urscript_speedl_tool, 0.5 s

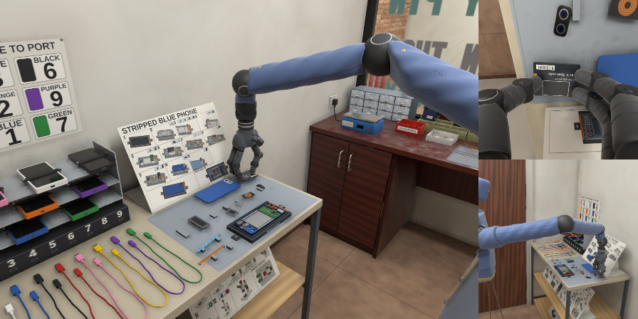R 23 601 1175, 0 100 0, -77 0 -64, 46, tips 0 -36 177, 15 33 178, -15 33 178. Base. Camera 636, 0 42 91, 100 1 0

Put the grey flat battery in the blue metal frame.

speedl(in_tool([0.128, 0.086, -0.036, 0.00, 0.00, -0.06]), a=5)
rq_move(202)
set_thumb([0.000, 0.000, 0.000])
set_index([0.000, 0.000, 0.000])
set_middle([0.000, 0.000, 0.000])
set_base([0.000, 0.000, 0.000])
